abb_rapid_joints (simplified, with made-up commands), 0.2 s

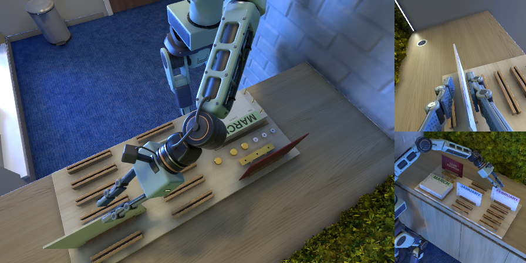R joints 14 59 -34 66 -37 37 91, 567 -564 198, -1 -84 -55, -100 1 1, 26. Torso joints 389. Base. Camera 723 -443 687, -41 26 -87, 49 87 3
MoveAbsJ [14.1,59.5,-33.5,65.9,-37.0,37.0,90.5], v10, fine, tool0;
g_MoveTo 26.1;
Set_torso [388.7];
Set_base [0.0,0.0,0.0];

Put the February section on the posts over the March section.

MoveAbsJ [14.5,60.0,-33.6,65.2,-37.0,36.7,90.5], v30, fine, tool0;
Set_base [0.0,0.1,0.0];
